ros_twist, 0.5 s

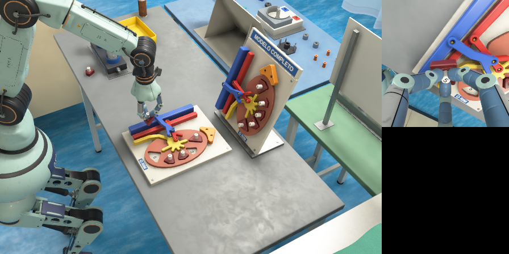R 403 -84 104, -2 0 -100, 43 -90 -1, 7, tips 0 -11 146, 11 6 145, -10 6 146. Base. Camera 344 -1094 1104, 14 67 -73, 98 -20 0

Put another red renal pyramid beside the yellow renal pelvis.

twist: {linear: {x: 0.001, y: -0.213, z: -0.055}, angular: {x: 0.01, y: 0.02, z: 0.27}}
gripper: {position: 0.000}
thumb: {thumb_x: 0.000, thumb_y: 0.000, thumb_z: 0.000}
index: {index_x: 0.000, index_y: 0.000, index_z: 0.000}
middle: {middle_x: 0.000, middle_y: 0.000, middle_z: 0.000}
cmd_vel: {linear: {x: 0.000, y: 0.000}, angular: {z: 0.000}}
